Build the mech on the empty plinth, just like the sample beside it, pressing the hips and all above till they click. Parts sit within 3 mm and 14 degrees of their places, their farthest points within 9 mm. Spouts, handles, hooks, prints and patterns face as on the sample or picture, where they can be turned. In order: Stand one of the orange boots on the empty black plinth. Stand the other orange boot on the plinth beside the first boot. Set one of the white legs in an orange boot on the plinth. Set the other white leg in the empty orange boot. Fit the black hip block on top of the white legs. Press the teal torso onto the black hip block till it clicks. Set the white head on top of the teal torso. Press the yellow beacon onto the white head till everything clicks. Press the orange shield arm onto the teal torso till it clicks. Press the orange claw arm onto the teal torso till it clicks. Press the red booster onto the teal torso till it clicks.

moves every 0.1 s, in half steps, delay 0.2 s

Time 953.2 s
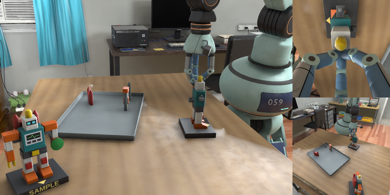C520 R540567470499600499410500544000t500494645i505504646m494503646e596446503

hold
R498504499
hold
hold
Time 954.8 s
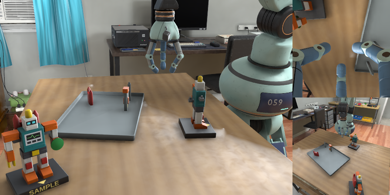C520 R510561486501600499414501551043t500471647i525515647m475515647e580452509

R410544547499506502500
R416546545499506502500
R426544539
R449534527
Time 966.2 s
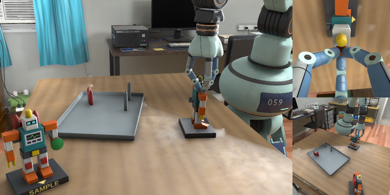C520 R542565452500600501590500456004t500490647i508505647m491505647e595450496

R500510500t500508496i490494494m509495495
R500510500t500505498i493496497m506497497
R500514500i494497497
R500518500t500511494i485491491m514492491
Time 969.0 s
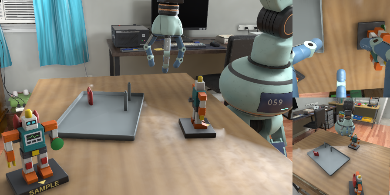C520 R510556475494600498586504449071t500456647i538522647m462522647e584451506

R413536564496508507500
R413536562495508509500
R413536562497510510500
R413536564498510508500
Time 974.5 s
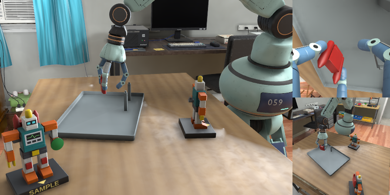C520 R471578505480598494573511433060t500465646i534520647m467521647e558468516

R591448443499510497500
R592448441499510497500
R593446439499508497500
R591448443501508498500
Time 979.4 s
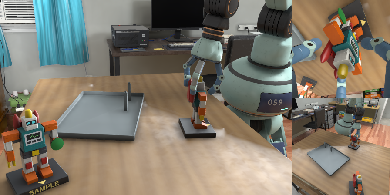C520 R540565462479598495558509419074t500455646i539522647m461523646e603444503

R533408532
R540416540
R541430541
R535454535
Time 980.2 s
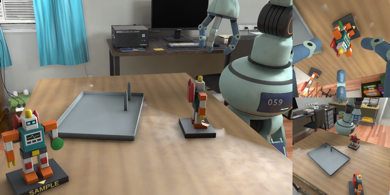C520 R552540474479598495558509419074t500455646i539522647m461523646e624434522

hold
hold
hold
hold
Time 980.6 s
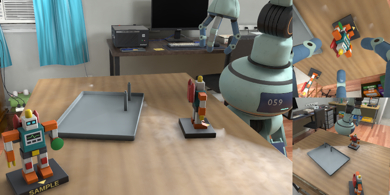C520 R552540474479598496558509419074t500455646i539522647m461523646e624434522

hold
hold
hold
hold
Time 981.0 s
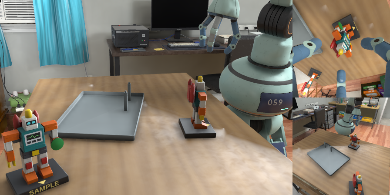C520 R552540474479598496558509419074t500455646i539522647m461523646e624434522

done
